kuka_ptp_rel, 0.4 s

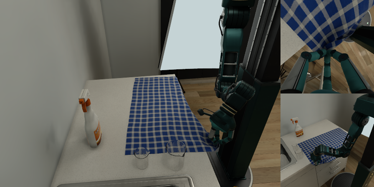R joints -77 12 117 -33 -101 -140, 220 348 24, 0 0 -100, -92 -38 0, 0, tips 0 -11 152, 4 2 153, -6 4 150. Torso joints 719. Camera 548 929 688, -1 -83 -56, -100 5 -5

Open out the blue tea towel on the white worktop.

PTP_REL {A1 -0.05, A2 -0.13, A3 -0.20, A4 0.29, A5 0.26, A6 0.16}
GRIP(28.2)
